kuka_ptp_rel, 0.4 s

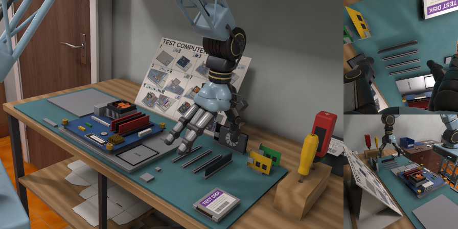R joints 12 27 14 106 -10 48 -167, 689 -13 90, 0 -2 -100, -100 8 0, 144, tips 0 -84 176, 30 125 157, 0 83 178, -30 125 157. Torso joints 464. Base. Camera 79 -598 514, 57 72 -39, 80 -59 8

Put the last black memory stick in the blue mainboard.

PTP_REL {A1 10.18, A2 2.01, A3 11.28, A4 -0.77, A5 -6.40, A6 1.28, A7 -4.96}
GRIP(143.4)
